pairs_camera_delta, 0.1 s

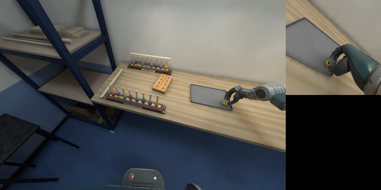R 553 36 614, 1 65 76, 28 -73 62, 27, tips 15 26 124, 24 68 125, 7 68 125, -10 41 66, -22 39 59. Base. Camera 1424, 0 -65 -76

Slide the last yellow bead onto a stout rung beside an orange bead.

position x=+2 y=+3 z=+4 grip=+1 thumb thumb_x=+0 thumb_y=+0 thumb_z=+0 middle middle_x=+0 middle_y=+0 middle_z=+0 ring ring_x=+0 ring_y=+0 ring_z=-1 little little_x=+0 little_y=+0 little_z=-1 | base forward=+0 left=+0 turn_left=+0.0
